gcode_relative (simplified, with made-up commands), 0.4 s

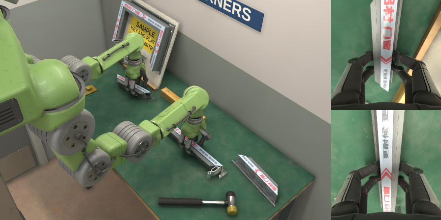R 581 -120 23, 1 0 -100, -100 -1 -1, 14, tips 18 -14 146, 18 16 146, -18 16 146, -18 -14 146. L 618 296 26, 0 0 -100, 98 21 0, 20, tips 19 19 146, 18 -17 147, -18 -20 146, -18 17 147. Base. Camera -118 -808 1119, 47 57 -68, 77 -63 0

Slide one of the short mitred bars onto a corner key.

T1 G91 G1 X0.6 Y0.4 Z14.6 A0.0 B0.2 C0.1 S0.0
T2 G91 G1 X0.4 Y-0.3 Z17.7 A0.0 B0.0 C0.0 S10.5
T2 M100 (thumb) 0.0 -4.7 -0.9
T2 M100 (index) 0.0 5.4 -2.6
T2 M100 (middle) 0.0 6.6 -2.0
T2 M100 (ring) 0.0 -5.9 -2.6
